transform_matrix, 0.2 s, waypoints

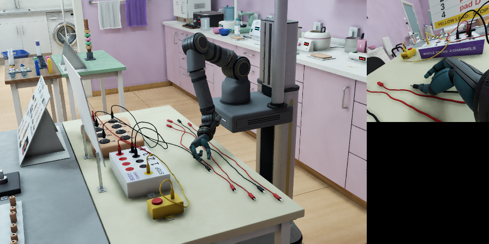R 371 338 796, 0 87 -49, 100 0 1, 10, tips 13 23 104, 13 55 105, 5 37 63. Base. Camera 937 1651 1456, -33 -88 -34, -93 36 -4
matrix: -0.004 1.000 0.005 0.371 0.485 -0.002 0.874 0.338 0.874 0.006 -0.485 0.796; gripper: 0.010; thumb: 0.013 0.023 0.104; index: 0.013 0.055 0.105; middle: 0.005 0.037 0.063
base: 0.000 0.000 0.000

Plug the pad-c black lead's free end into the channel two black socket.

matrix: -0.006 1.000 0.005 0.371 0.488 -0.001 0.873 0.340 0.873 0.008 -0.488 0.789; gripper: 0.011
